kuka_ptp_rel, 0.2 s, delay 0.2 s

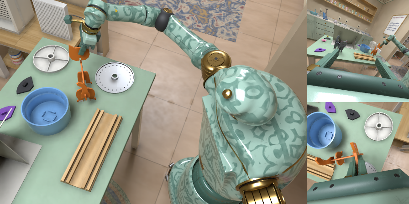R joints 89 68 -53 89 -138 110 -23, 588 -466 192, 37 2 -93, 6 -100 0, 5. L joints -13 34 75 137 -79 86 -50, 334 367 288, 74 -67 -7, -66 -74 13, 110. Torso joints 206. Base. Camera 515 379 1112, -16 -52 -84, -98 17 9

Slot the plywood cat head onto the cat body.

R: PTP_REL {A1 -0.17, A2 -0.06, A3 0.00, A4 -0.16, A5 0.05, A6 -0.25, A7 0.02}
R: GRIP(0.3)
